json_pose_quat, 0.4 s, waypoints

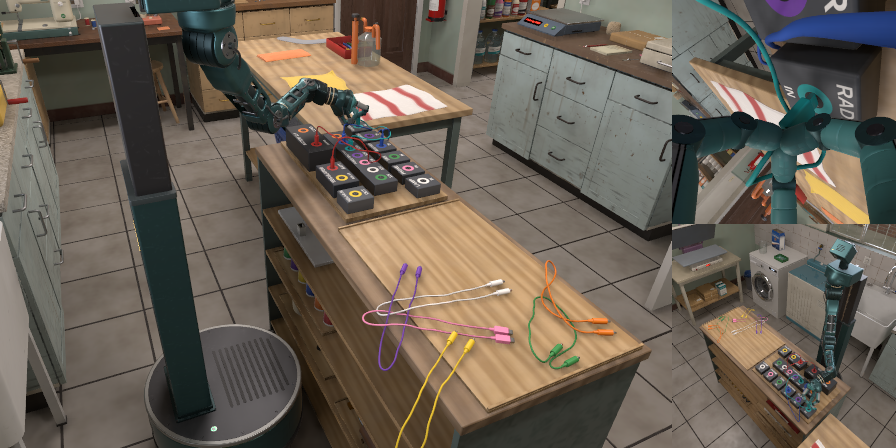R 645 337 977, 70 30 -65, -61 72 -33, 1, tips 0 -10 136, 5 3 134, -9 5 137. Base. Camera -180 -1329 1717, 34 77 -54, 92 -40 1
{"arm": {"position": [0.645, 0.337, 0.977], "rotation": [0.419, -0.373, 0.828, -0.009], "gripper": 0.001, "thumb": [0.000, -0.010, 0.136], "index": [0.005, 0.003, 0.134], "middle": [-0.009, 0.005, 0.137]}, "base": [0.000, 0.000, 0.000]}

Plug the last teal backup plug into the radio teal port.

{"arm": {"position": [0.651, 0.346, 0.971], "rotation": [0.419, -0.373, 0.828, -0.010], "thumb": [0.000, -0.001, 0.130], "index": [-0.003, -0.002, 0.128], "middle": [0.004, -0.002, 0.126]}}
